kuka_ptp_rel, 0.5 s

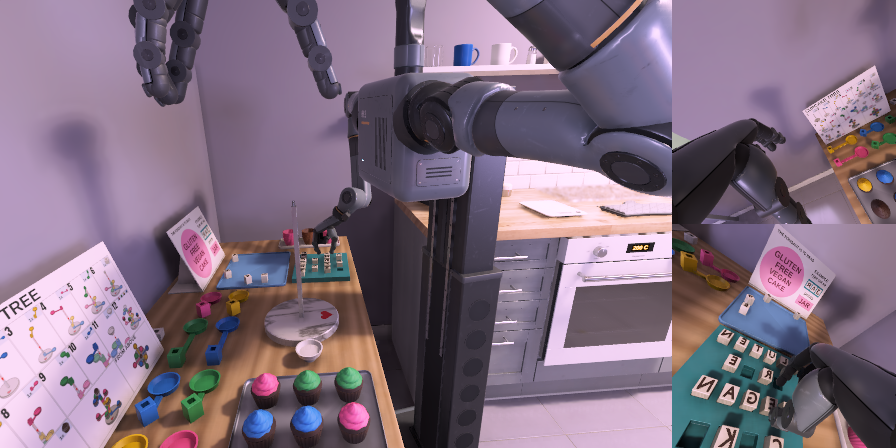R joints -53 97 -39 123 -49 -47 152, 175 -400 62, -1 2 -100, 88 -47 -1, 17, tips 16 23 123, 26 69 125, 6 44 74, -13 40 66. L joints -23 81 67 122 95 -97 20, 391 464 571, 0 0 -100, -100 0 0, 96, tips 17 13 122, 29 -106 123, 6 -107 125, -18 -107 121. Torso joints 790. Base. Camera 395 752 549, -21 -93 -31, -97 23 -3

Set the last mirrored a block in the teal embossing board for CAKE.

R: PTP_REL {A1 16.61, A2 -5.74, A3 2.06, A4 0.73, A5 35.71, A6 -5.54, A7 -15.77}
R: GRIP(16.8)
L: PTP_REL {A1 -0.30, A2 0.23, A3 0.22, A4 -0.17, A5 0.16, A6 0.14, A7 -0.01}
SET_torso({t1 -0.8})
